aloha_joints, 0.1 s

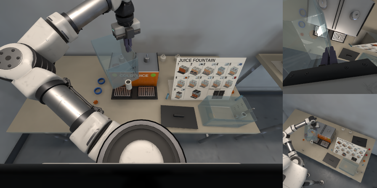R joints -60 104 76 101 73 100 107, 721 63 375, 0 0 -100, 48 -88 0, 3. Torso joints 668. Base. Head 0 58. Camera 239 0 725, 53 0 -85, 0 -100 0
[-1.047, 1.811, 1.330, 1.758, 1.282, 1.751, 1.873, 0.03, 0.668, 0.000, 0.000, 0.000, 0.000, 1.011]

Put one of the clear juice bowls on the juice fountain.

[-0.931, 1.833, 1.372, 1.553, 1.310, 1.769, 2.206, 0.00, 0.668, 0.000, 0.000, 0.000, 0.000, 1.010]
